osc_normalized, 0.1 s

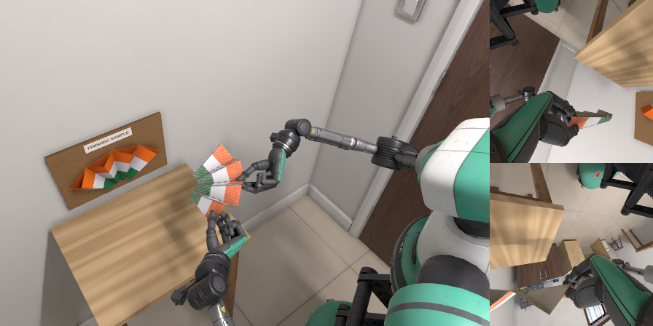R 545 -47 226, 63 78 3, -52 45 -73, 0, tips 14 40 124, 24 50 125, 6 50 125, -10 43 56, -22 42 51. L 546 93 242, 67 -73 15, 47 57 68, 2, tips 15 -39 123, 23 -56 125, 6 -56 125, -10 -41 58, -22 -40 53. Base. Camera 292 558 1002, 26 -63 -73, -90 -44 6

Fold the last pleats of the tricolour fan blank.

[0.000, 0.000, 0.000, 0.000, 0.000, 0.000, 1.00, 0.000, 0.000, 0.000, 0.000, 0.000, 0.000, 0.000, 0.000, 0.000, 0.000, 0.000, 0.000, 0.000, 0.000, 0.000, -0.002, 0.006, -0.005, 0.006, 0.008, 0.007, 0.91, 0.000, 0.000, 0.000, 0.000, -0.006, 0.000, 0.000, -0.009, -0.001, 0.000, 0.004, 0.012, 0.005, 0.003, 0.015, 0.000, 0.000, 0.000]
